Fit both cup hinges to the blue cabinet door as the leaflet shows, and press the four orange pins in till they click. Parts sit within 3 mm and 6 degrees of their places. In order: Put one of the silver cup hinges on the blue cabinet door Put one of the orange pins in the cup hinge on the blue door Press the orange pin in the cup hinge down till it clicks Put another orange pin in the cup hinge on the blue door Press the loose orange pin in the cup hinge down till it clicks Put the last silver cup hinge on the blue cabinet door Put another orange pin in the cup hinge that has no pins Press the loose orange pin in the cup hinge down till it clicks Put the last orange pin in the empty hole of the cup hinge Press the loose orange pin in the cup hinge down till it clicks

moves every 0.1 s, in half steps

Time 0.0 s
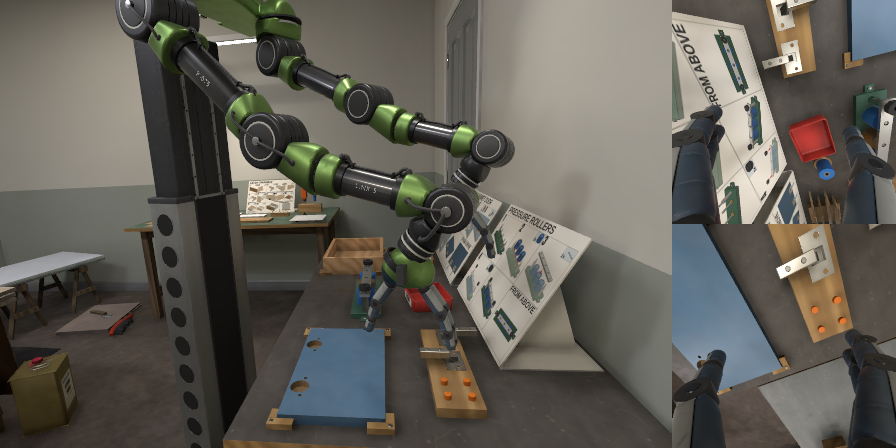C511 R528581399500600500590500456126t500425646i512574647m488574647e471495428 L568561456500600501410500545126t500575645i512426647m488426647e523472502

R497496503 L493496506
R500492489496494498500 L492502508
R503486468492488494500 L492512509499500497500
R505474441482478490500 L491522511495500496500
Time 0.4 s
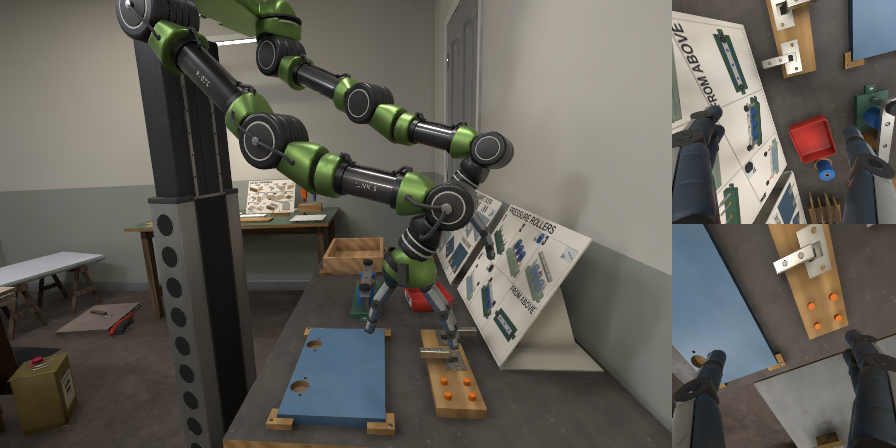C511 R529580396502600497591497460126t500425646i512574647m488574647e471495428 L568562456501600500410500545126t500575645i512426647m488426647e523472501

R504464419477468488500 L490532513492500492500
R498450399472458488500 L493536512488498486500
R488438382467452490500 L496540514483498480500
R469428374467450495500 L499532517480496476500
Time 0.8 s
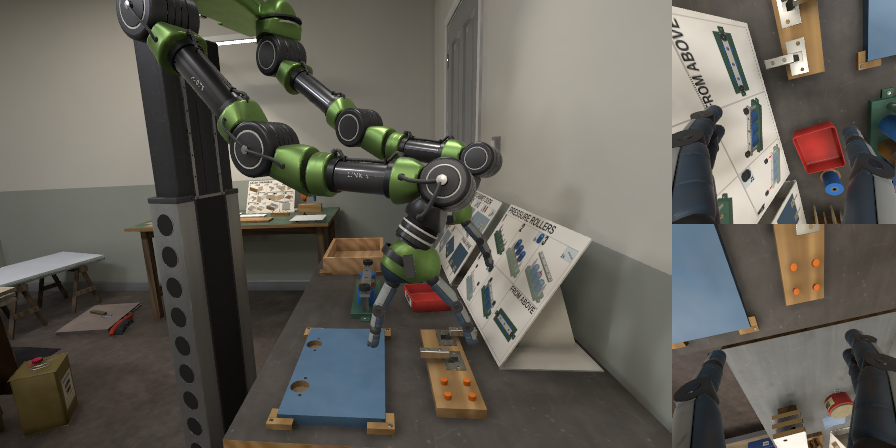C511 R529572378511598483598486484126t500425646i512574647m488574647e466498427 L567569458509599493411511543126t500575645i512426647m488426647e516486508

R445426374470452500500 L501520522477496473500
R420426383473456506500 L503504528477494473500
R394432396478460510500 L501492533477494473500
R373442415486466513500 L500480537479494473500
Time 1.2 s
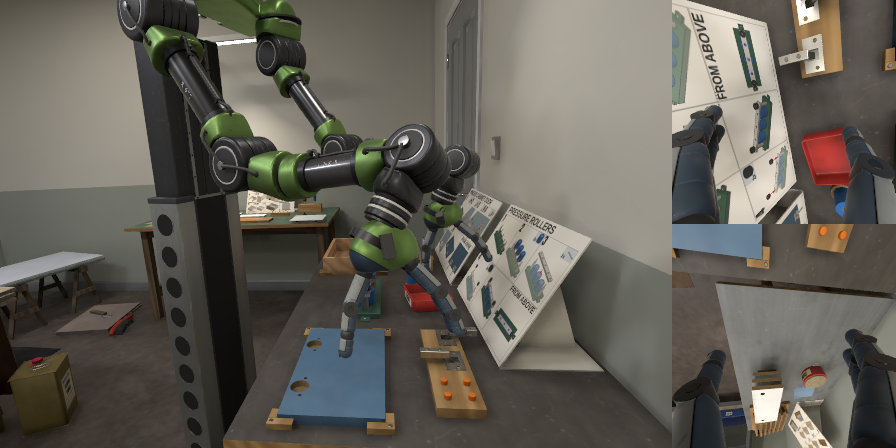C511 R516560358514595473599489511126t500425646i512574647m488574647e456505426 L568570462524595481412530538126t500575645i512426647m488426647e505502519

R356454434494472515500 L497472542479494473500
R345466456503476514500 L497462547481492474500
R338476472510480513500 L496456550481492474500
R335486490516482509500 L492448553482492475500
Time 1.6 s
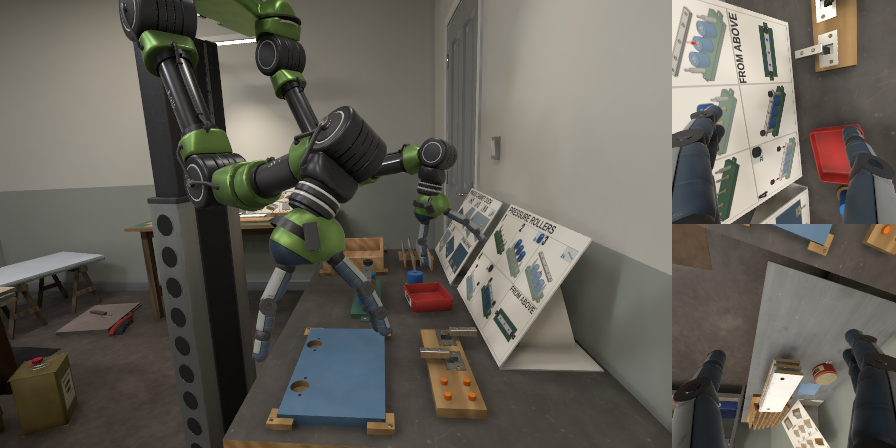C511 R490555351511597477597495525126t500425646i512574647m488574647e442512428 L568563469539588472417547530126t500575645i512426647m488426647e494512531

R333492505519484506500 L489442556482492475500
R335498521522484501500 L486438557482492475500
R336500532525484498500 L485436561483490478500
R339500542524484495500 L483434560485490478500
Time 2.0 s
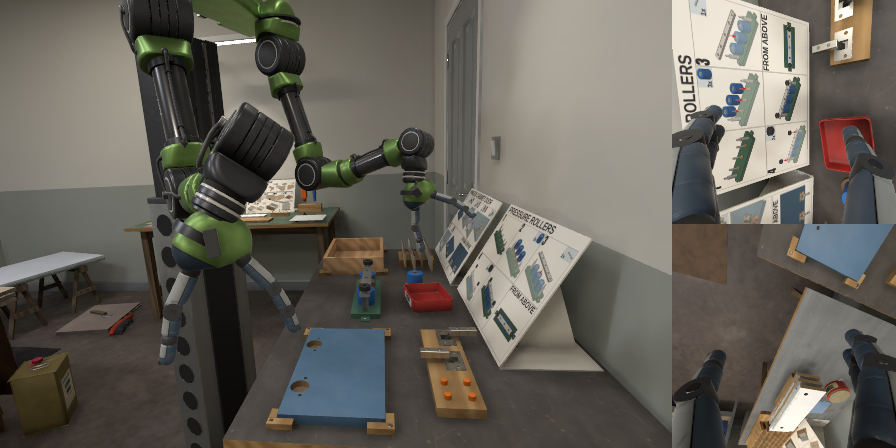C511 R462554354512599491594491534126t500425646i512574647m488574647e427518434 L567553478552578466423560520126t500575645i512426647m488426647e483518541

R340496549523484492500 L481432559485490478500
R341492552522482490500 L482432558487492479500
R342488554518478488500 L480432557487492479500
R341482552513476490500 L478432556488492482500
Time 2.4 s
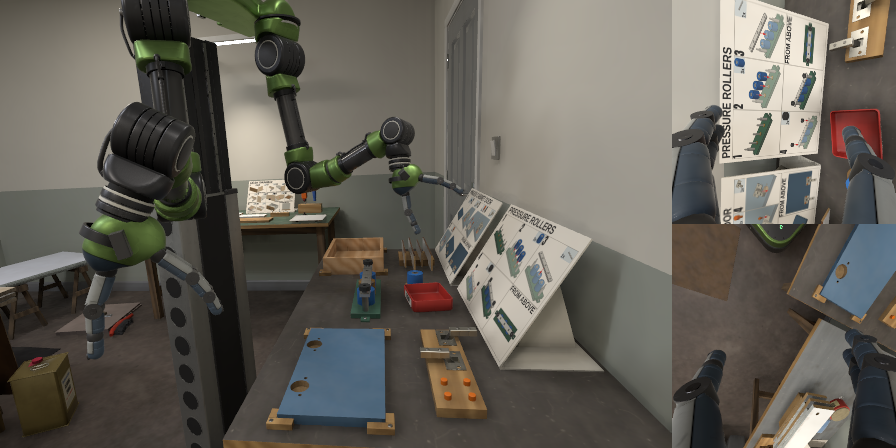C511 R435553363519598505588480542126t500425646i512574647m488574647e416521444 L564541488563568463430570512126t500575645i512426647m488426647e473521548

R341476545506476492500 L476432557488490482500
R341470536498476499500 L475434554490492483500
R340466527493478506500 L476438551492492483500
R344462520489480515500 L477444544492492483500
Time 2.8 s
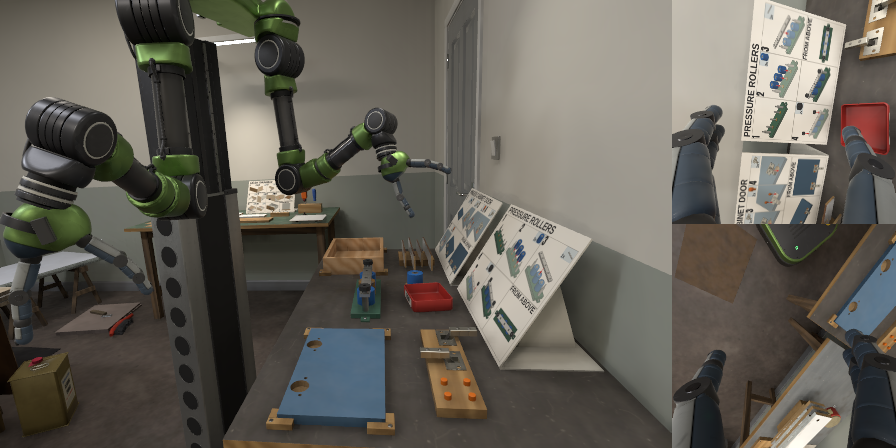C511 R409548368520598507582479554126t500425646i512574647m488574647e412522453 L560530497571560462437577504126t500575645i512426647m488426647e465522553

R348460514487484520500 L478448541493492486500
R363460509487486525500 L480454537494494489500
R382464506490490524500 L481458533496494489500
R406470506492492523500 L482464527495496491500
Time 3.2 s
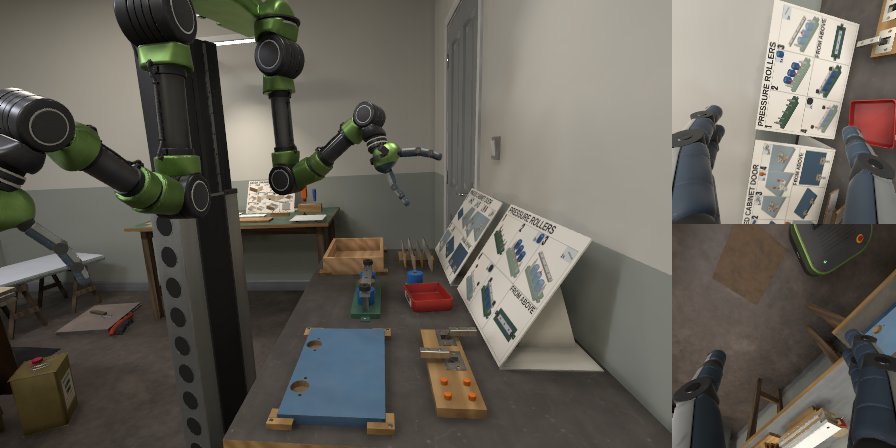C511 R388543370509600502579492561126t500425646i512574647m488574647e411522456 L557523502575554463441581500126t500575645i512426647m488426647e459522557

R430476505496496520500 L485470524497496492500
R455484505 L488478517
L493488510499498497500
hold
